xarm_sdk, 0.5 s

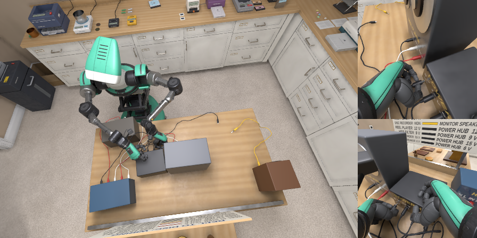R 690 215 107, -12 56 -82, 97 25 3, 14, tips 17 26 107, 17 68 107, 6 43 74, -10 40 66, -21 39 60. L 652 294 35, 51 -25 -82, 2 -95 30, 1, tips 17 -34 108, 19 -56 108, 7 -45 63, -10 -43 56, -22 -42 51. Base. Camera 954 447 1110, -43 0 -90, 10 99 -5
right.set_servo_cartesian([690.4, 214.8, 107.1, 178.2, -34.7, 105.6])
right.set_gripper_position(124)
right.move_thumb(17.2, 26.3, 106.7)
right.move_index(17.2, 67.7, 107.4)
right.move_middle(5.8, 43.0, 73.8)
right.move_ring(-10.1, 40.1, 66.3)
right.move_little(-21.4, 38.9, 59.9)
left.set_servo_cartesian([652.2, 294.0, 35.3, 160.0, -28.9, 11.1])
left.set_gripper_position(13)
left.move_thumb(17.0, -33.9, 107.5)
left.move_index(18.9, -56.0, 108.5)
left.move_middle(6.5, -44.7, 63.1)
left.move_ring(-9.9, -42.8, 56.2)
left.move_little(-21.7, -41.7, 51.0)
base.move(0.0, 0.0, 0.0)

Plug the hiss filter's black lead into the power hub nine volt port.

right.set_servo_cartesian([691.7, 215.6, 96.0, 179.8, -36.1, 104.5])
right.set_gripper_position(122)
right.move_index(16.9, 68.1, 107.4)
right.move_middle(5.7, 43.4, 73.5)
right.move_ring(-9.8, 41.4, 67.0)
right.move_little(-21.5, 38.7, 59.9)
left.set_servo_cartesian([663.1, 295.1, 34.5, 160.0, -28.9, 11.1])
left.set_gripper_position(4)
left.move_thumb(21.0, -58.6, 89.2)
left.move_index(23.9, -33.5, 90.3)
left.move_middle(6.6, -44.8, 63.1)
left.move_ring(-10.2, -42.3, 55.8)
left.move_little(-21.0, -40.8, 51.7)
base.move(0.1, 0.1, 0.0)
